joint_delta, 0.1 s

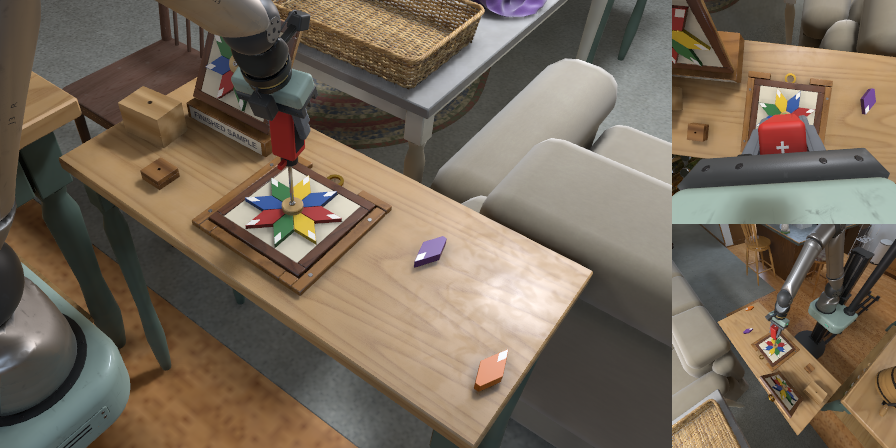R joints 33 19 35 119 -15 27 -1, 538 -7 200, 33 6 -94, 21 -98 1, 42. Torso joints 525. Base. Camera -35 -566 809, 54 44 -72, 63 -78 0

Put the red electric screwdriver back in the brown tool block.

R502498502499502502498490 B500500500
